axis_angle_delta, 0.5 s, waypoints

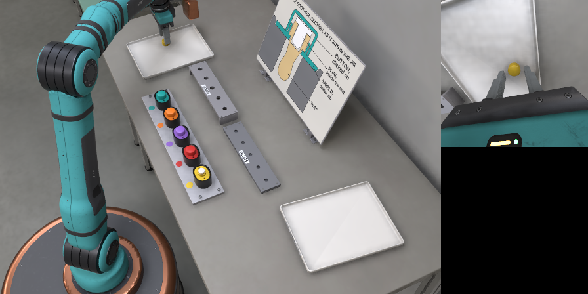R 360 658 886, 0 0 -100, -28 96 0, 40. Camera 407 -778 2003, 6 63 -78, 99 -13 -4

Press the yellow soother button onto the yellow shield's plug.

position: 0.1 0.0 -1.5; rotation: 0.89 -0.44 -0.12 0.1
